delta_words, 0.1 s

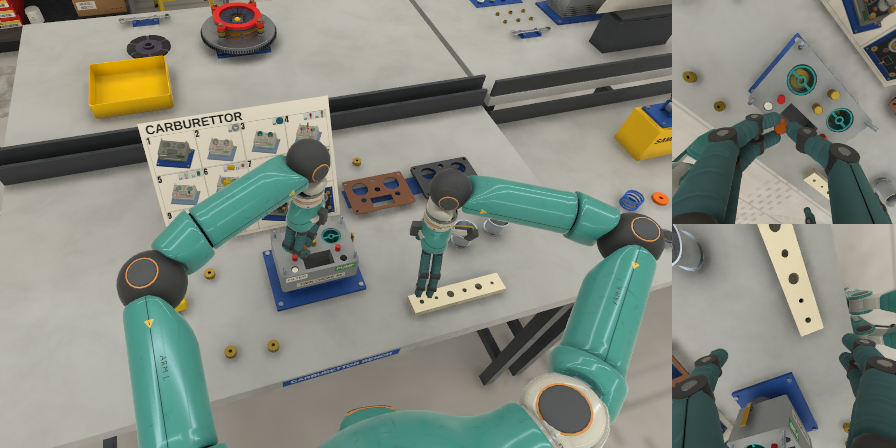R 232 820 521, 0 100 -1, -4 -1 -100, 126, tips 0 -72 145, 12 71 146, -12 71 147. L -19 767 521, -2 100 -2, 53 3 85, 5, tips 0 11 146, 12 -12 147, -12 -11 146. Base. Camera 932, 5 80 60, 100 -6 0

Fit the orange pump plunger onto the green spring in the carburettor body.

R right 0 tipaway 0 close 1t500500501i500500500m500500500 L right 53 down 10 away 10 tipaway 0 close 5t500497498i500503499m500502499 B500500500
